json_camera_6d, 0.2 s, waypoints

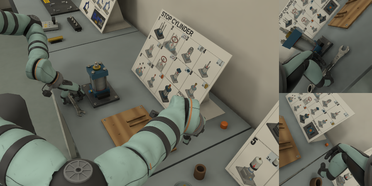R 151 131 749, 1 77 64, 67 -48 57, 6, tips 15 26 91, 15 53 92, 6 36 62. L -259 38 1032, -4 78 62, -88 27 -39, 12, tips 14 -22 91, 14 -57 92, 5 -36 62. Camera 687, 0 -77 -64
{"right": {"position": [0.151, 0.131, 0.749], "rotation": [-0.742, -0.424, 0.519, 0.670, -0.475, 0.570], "gripper": 0.006, "thumb": [0.015, 0.026, 0.091], "index": [0.015, 0.053, 0.092], "middle": [0.006, 0.036, 0.062]}, "left": {"position": [-0.259, 0.038, 1.032], "rotation": [0.468, 0.563, -0.682, -0.883, 0.267, -0.386], "gripper": 0.012, "thumb": [0.014, -0.022, 0.091], "index": [0.014, -0.057, 0.092], "middle": [0.005, -0.036, 0.062]}}

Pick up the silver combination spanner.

{"right": {"position": [0.151, 0.131, 0.749], "rotation": [-0.742, -0.423, 0.520, 0.670, -0.475, 0.570], "gripper": 0.006, "thumb": [0.015, 0.025, 0.090], "index": [0.015, 0.053, 0.092], "middle": [0.006, 0.036, 0.063]}, "left": {"position": [-0.260, 0.037, 1.032], "rotation": [0.468, 0.563, -0.682, -0.883, 0.267, -0.386], "gripper": 0.012, "thumb": [0.015, -0.022, 0.091], "index": [0.014, -0.057, 0.092], "middle": [0.005, -0.036, 0.063]}}
